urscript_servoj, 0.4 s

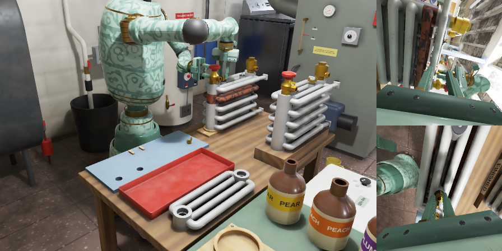R joints 106 38 -97 110 -118 104 -39, 455 -146 256, -1 0 -100, 98 -21 -1, 16. L joints 39 41 -83 132 -39 -53 10, 401 5 232, 76 -65 1, 0 2 100, 34. Torso joints 297. Base. Camera 422 -1513 631, -8 90 -42, 99 10 2
servoj([1.8434, 0.6577, -1.6872, 1.9198, -2.0592, 1.8133, -0.6776]) # right
rq_move(218) # right
servoj([0.6745, 0.7240, -1.4441, 2.3060, -0.6768, -0.9239, 0.1819]) # left
rq_move(176) # left
set_torso([0.297])
set_base([0.000, 0.000, 0.0000])

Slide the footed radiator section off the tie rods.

servoj([1.8663, 0.6548, -1.7021, 1.9159, -2.0384, 1.8061, -0.8353]) # right
rq_move(255) # right
servoj([0.6736, 0.7244, -1.4443, 2.3056, -0.6784, -0.9235, 0.1829]) # left
set_base([0.000, 0.000, 0.0001])
